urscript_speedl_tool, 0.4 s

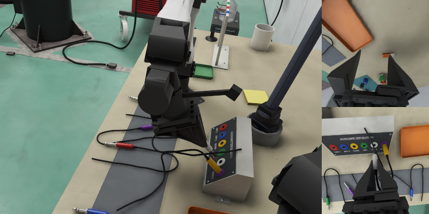R 139 474 508, 37 92 -14, -8 -12 -99, 12. L 200 453 189, 0 100 -2, 60 -1 -80, 75. Camera 582, 6 61 79, 100 -9 0

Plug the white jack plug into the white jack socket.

speedl(in_tool([0.014, 0.003, 0.031, 0.01, 0.00, 0.00]), a=5) # right
rq_move(249) # right
speedl(in_tool([0.000, 0.000, 0.000, 0.00, 0.00, 0.00]), a=5) # left
rq_move(0) # left
